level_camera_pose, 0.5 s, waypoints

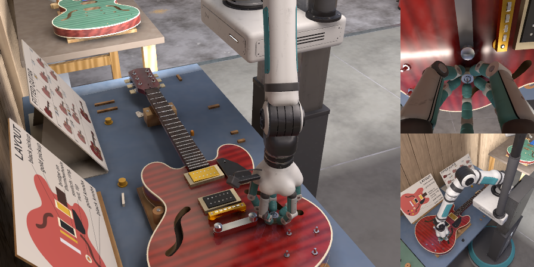R 143 721 737, 0 100 0, 61 0 79, 24, tips 0 -20 147, 19 -6 146, 12 16 147, -12 16 147, -19 -6 146. Base. Camera 802, -2 56 83, 100 3 0
R536680434500600500561500579024t500500500i500500500m500500500r500500500l500500500 B500500500

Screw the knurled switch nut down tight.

R535680434500600500585500552003t500505500i496501500m497495500r503497500l505502500
